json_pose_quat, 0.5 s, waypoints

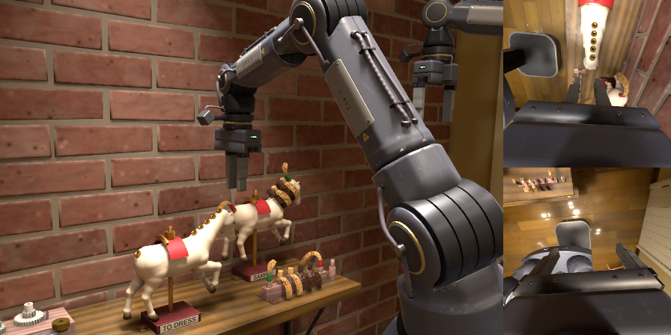R 331 -219 424, 0 0 -100, 0 -100 0, 110. L 551 172 271, 1 0 -100, 100 0 1, 26. Base. Camera -218 725 423, 79 -61 -12, -61 -79 2
{"right": {"position": [0.331, -0.219, 0.424], "rotation": [0.000, 1.000, 0.000, -0.001], "gripper": 0.110}, "left": {"position": [0.551, 0.172, 0.271], "rotation": [0.005, 0.706, 0.708, 0.004], "gripper": 0.026}, "base": [0.000, 0.000, 0.000]}

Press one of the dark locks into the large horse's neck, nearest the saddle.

{"left": {"position": [0.529, 0.046, 0.174], "rotation": [0.009, 0.708, 0.706, 0.006]}}
